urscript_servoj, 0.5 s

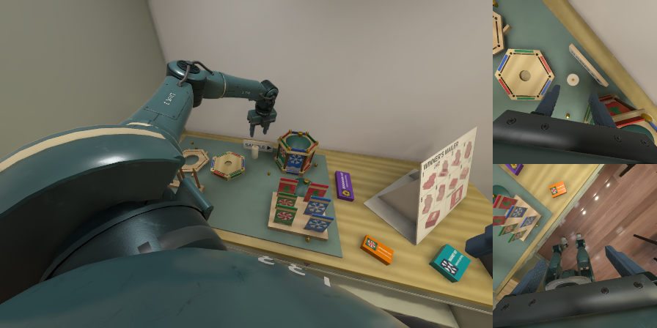R joints 120 41 -88 119 -60 97 -99, 329 -125 398, 0 0 -100, 0 -100 0, 110. L joints 99 52 -120 61 -88 69 -102, 559 506 173, 9 23 -97, 93 -37 -1, 55. Torso joints 483. Base. Head 48 44. Camera 84 61 595, 48 54 -69, 74 -67 0
servoj([2.0889, 0.7098, -1.5441, 2.0852, -1.0470, 1.6867, -1.7297]) # right
rq_move(0) # right
servoj([1.7250, 0.9128, -2.0990, 1.0711, -1.5407, 1.2101, -1.7743]) # left
rq_move(127) # left
set_torso([0.483])
set_base([0.000, 0.000, 0.0000])
set_head([0.8384, 0.7662])

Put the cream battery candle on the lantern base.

servoj([2.0891, 0.7099, -1.5439, 2.0840, -1.0461, 1.6875, -1.7302]) # right
servoj([1.5855, 0.8488, -2.1085, 0.8920, -1.4914, 1.1038, -1.7987]) # left
set_base([0.000, 0.000, -0.0003])
